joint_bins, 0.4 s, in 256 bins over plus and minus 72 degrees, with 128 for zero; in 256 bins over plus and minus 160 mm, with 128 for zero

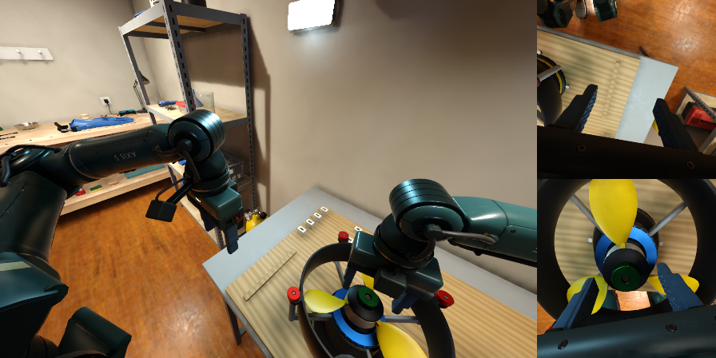R joints 92 34 -88 124 -87 92 99, 337 -89 225, 0 0 -100, -15 -99 0, 73. L joints 92 60 -71 134 -75 104 -126, 308 211 293, 0 0 -100, 38 93 0, 70. Torso joints 437. Base. Camera 113 32 585, 79 30 -54, 35 -94 0

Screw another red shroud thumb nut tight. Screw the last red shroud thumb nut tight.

123 128 124 128 121 125 134 169 128 128 128 128 128 128 128 161 128 128 128 128
